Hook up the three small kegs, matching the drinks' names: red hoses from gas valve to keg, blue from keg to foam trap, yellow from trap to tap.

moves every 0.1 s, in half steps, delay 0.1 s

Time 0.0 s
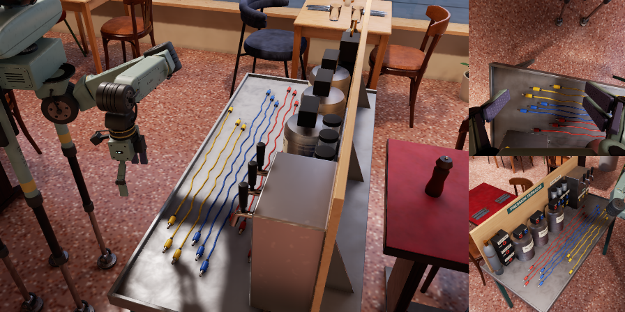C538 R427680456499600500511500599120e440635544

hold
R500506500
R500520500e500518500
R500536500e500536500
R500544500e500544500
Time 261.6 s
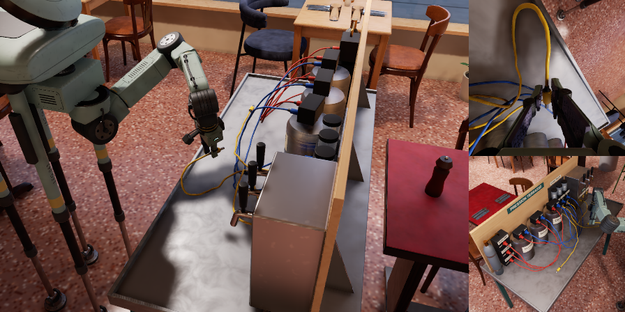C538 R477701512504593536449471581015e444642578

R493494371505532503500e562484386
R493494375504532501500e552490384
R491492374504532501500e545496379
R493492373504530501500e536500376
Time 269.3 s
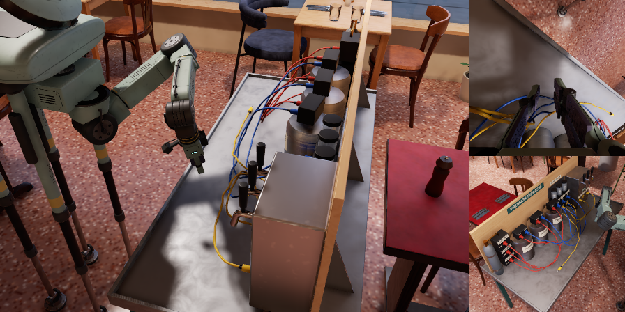C538 R467704504511595528468477592026e447642576

R512506632495474497500e398530596
R511506628495472497500e398532582
R512508632497472496500e396532570
R511508628497474496500e402532555
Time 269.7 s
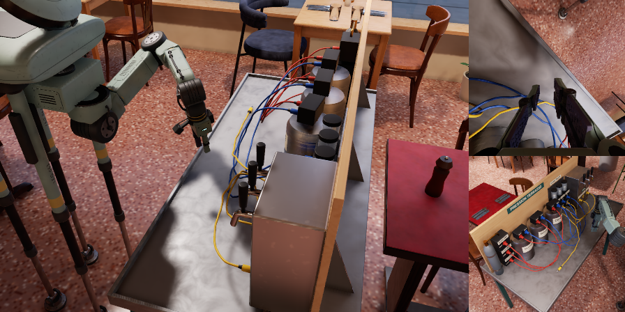C538 R470706532508597525449482584026e424649598

R511506628497474494500e402524543
R513506628497474494500e399494527
R514506632497472494500e408490517
R515506627497474494500e433510513
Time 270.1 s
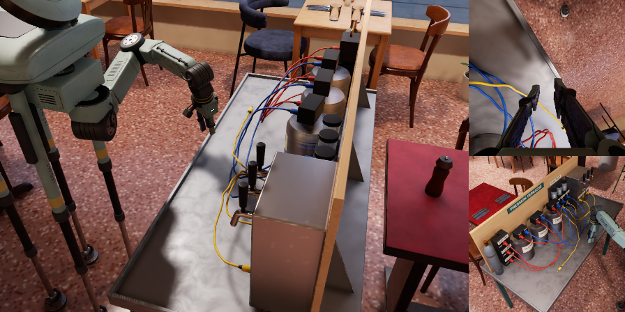C538 R472708561506597523433487573026e402653607

R525506626497474494500e455520511
R540506617499474496500e487516506
R557506608501474496500e518510501
R573506595501476496500e544508497
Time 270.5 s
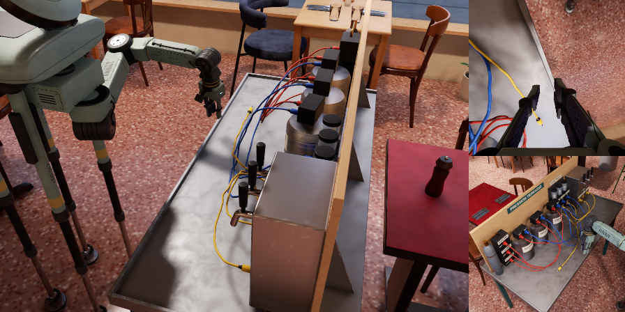C538 R478709588505598521419491558026e392656610

R588506589502478498500e567508491
R595506586502478498500e583508484
R597504585504478497500e590508479
R585502573504480497500e583508476
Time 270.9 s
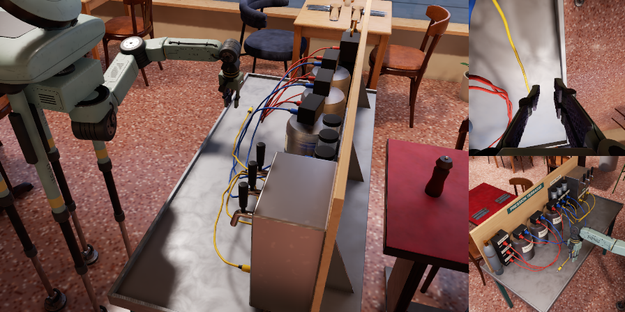C538 R495710609502598522410492543026e405658608

R573502559502484498500e573506474
R551502538502490498500e551508479
R532500521504494497500
R515500508
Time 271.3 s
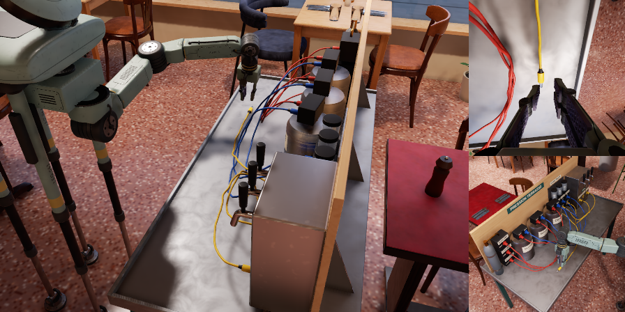C538 R511711623499598522405492531026e422661602

R506500501
hold
hold
hold
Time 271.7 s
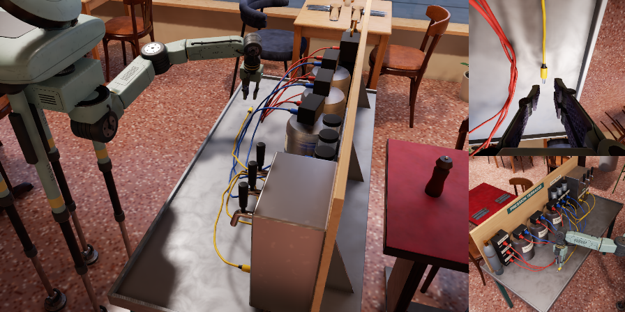C538 R512711624499597523405492530026e423661602

hold
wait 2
R499510494
R498522488498502500500
R497544482498504500500
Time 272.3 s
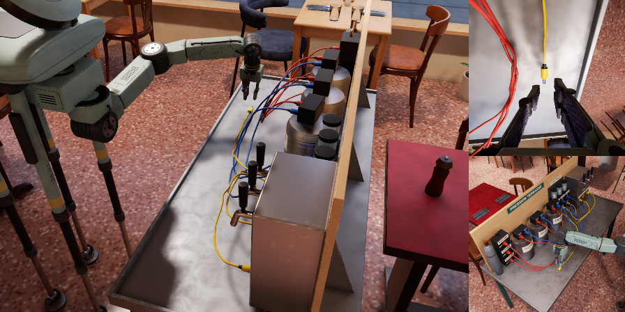C538 R512713623500597523405493530026e422662603

R497558480500506500500
R496558487e489520508
R499546494
R500528498
